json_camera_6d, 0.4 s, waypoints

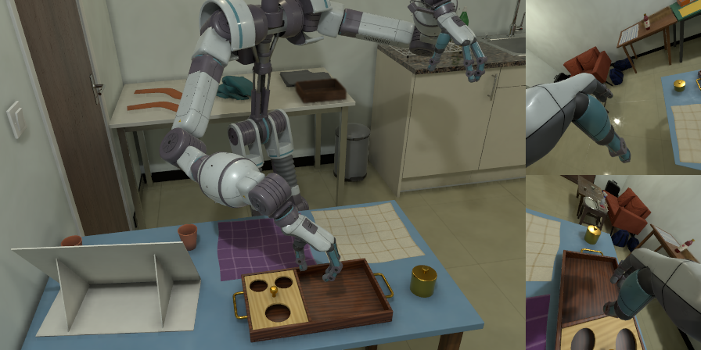R 141 249 1205, 4 86 51, 91 18 -38, 48, tips 21 24 154, 30 93 155, 6 93 155. L 581 -319 1385, 4 87 50, -60 -38 70, 119, tips 22 14 152, 30 -130 154, 6 -130 154. Base. Camera 944, -4 -87 -50
{"right": {"position": [0.141, 0.249, 1.205], "rotation": [0.416, -0.478, 0.774, 0.908, 0.178, -0.379], "gripper": 0.048, "thumb": [0.021, 0.024, 0.154], "index": [0.030, 0.093, 0.155], "middle": [0.006, 0.093, 0.155]}, "left": {"position": [0.581, -0.319, 1.385], "rotation": [-0.796, 0.332, -0.505, -0.603, -0.376, 0.703], "gripper": 0.119, "thumb": [0.022, 0.014, 0.152], "index": [0.030, -0.130, 0.154], "middle": [0.006, -0.130, 0.154]}, "base": [0.000, 0.000, 0.000]}

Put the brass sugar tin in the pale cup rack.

{"right": {"position": [0.246, 0.239, 1.209], "rotation": [0.409, -0.473, 0.780, 0.911, 0.173, -0.373], "gripper": 0.083, "thumb": [0.021, 0.005, 0.154], "index": [0.030, 0.111, 0.155], "middle": [0.006, 0.111, 0.155]}, "left": {"position": [0.580, -0.320, 1.385], "rotation": [-0.797, 0.331, -0.506, -0.603, -0.375, 0.704], "gripper": 0.119, "thumb": [0.022, 0.014, 0.152], "index": [0.030, -0.130, 0.154], "middle": [0.006, -0.130, 0.154]}, "base": [0.000, 0.000, 0.000]}
